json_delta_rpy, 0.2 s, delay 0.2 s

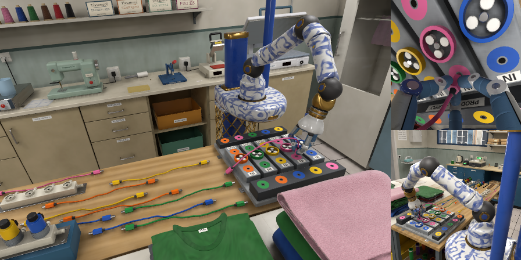R 565 -74 80, -4 -31 -95, 87 45 -18, 9, tips 0 -13 144, 10 5 143, -12 6 144. Base. Camera 1179 -643 612, -85 22 -48, 29 96 -7

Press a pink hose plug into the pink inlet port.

{"arm": {"position": {"x": -0.4, "y": -0.1, "z": -2.5}, "grip": 0.19, "thumb": {"thumb_x": 0.0, "thumb_y": -1.8, "thumb_z": 2.8}}}
